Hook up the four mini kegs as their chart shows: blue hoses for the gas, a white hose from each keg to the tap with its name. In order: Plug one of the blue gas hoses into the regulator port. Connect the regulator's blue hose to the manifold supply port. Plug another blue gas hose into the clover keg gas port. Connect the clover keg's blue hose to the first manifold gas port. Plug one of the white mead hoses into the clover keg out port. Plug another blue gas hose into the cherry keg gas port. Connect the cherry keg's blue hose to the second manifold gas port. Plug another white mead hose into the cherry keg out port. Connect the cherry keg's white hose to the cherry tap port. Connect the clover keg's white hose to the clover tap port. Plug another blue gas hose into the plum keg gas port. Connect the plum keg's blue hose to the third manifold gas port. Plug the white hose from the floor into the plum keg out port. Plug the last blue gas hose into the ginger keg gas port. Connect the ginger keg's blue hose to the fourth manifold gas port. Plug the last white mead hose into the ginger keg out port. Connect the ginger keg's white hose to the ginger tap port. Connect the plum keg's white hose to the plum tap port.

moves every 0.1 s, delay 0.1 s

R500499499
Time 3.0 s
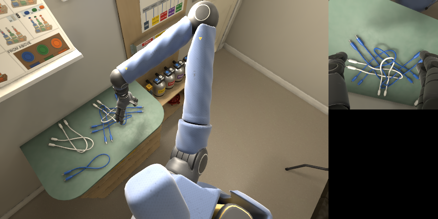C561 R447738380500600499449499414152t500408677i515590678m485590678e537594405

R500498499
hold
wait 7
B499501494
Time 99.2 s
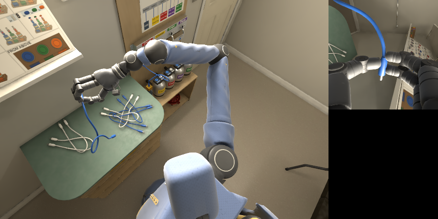C561 R420642342419534452470406485007t500485658i515513660m485514660e576657426

R546503535492504507500
R548502536492504507500e585528474
R549502536493503507500e582522467
R549502536493503507500e580517462
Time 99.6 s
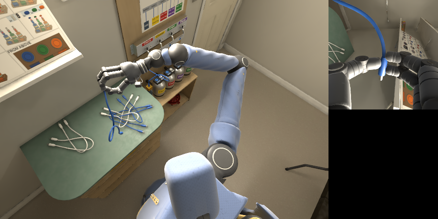C561 R442644360413519454480402498007t500485658i515513660m485514660e616672416

R549502537492503508500
R550503538492503508500
R551503540492503508500
R552502541492503508500
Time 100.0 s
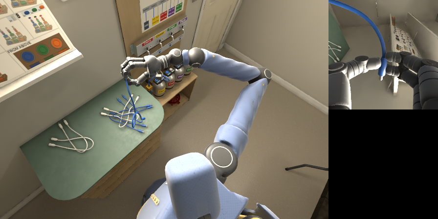C561 R462645377410505457490401510007t500485658i515513660m485514660e646675399

R554503541491502508500
R555503542491501509500
R555503543491500509500e537491459
R555503543491500509500
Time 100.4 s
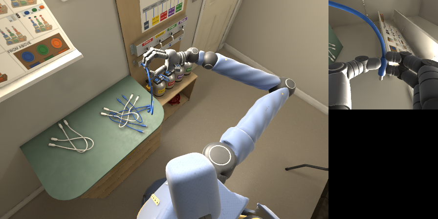C561 R485646395409489460502403522007t500485658i515513660m485514660e666670380

R555503543491500509500
R554503543491500510500
R554503542491500510500
R553503542491500510500
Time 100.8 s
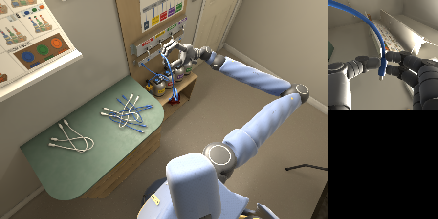C561 R507647414411474463513407534007t500485658i515513660m485514660e674668370

R551503541491500509500
R547505540491500508500
R544510538491500506500
R541518537492500502500e497511506
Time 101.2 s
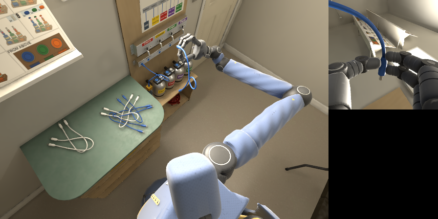C561 R525649430413462468522413544007t500485658i515513660m485514660e675668368

R539530536493499496500
R536540535494499490500
R532550534494499484500
R530553534494499481500
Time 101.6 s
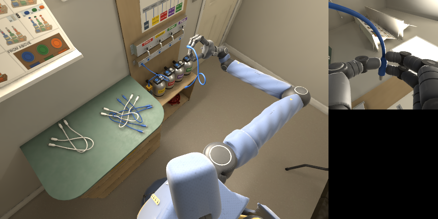C561 R543666448409470471511416553007t500485658i515513660m485514660e675670368

R527555532494499480500
R524552530495499481500
R520546526496500483500
R518541523496502484500
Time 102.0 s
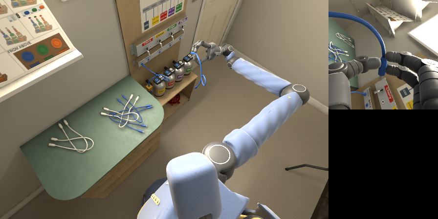C561 R552689461405492471489420559007t500485658i515513660m485514660e673669371

R516536519496503485500
R515531516497503487500
R513529516498503488500
R513528516498503488500e495493507
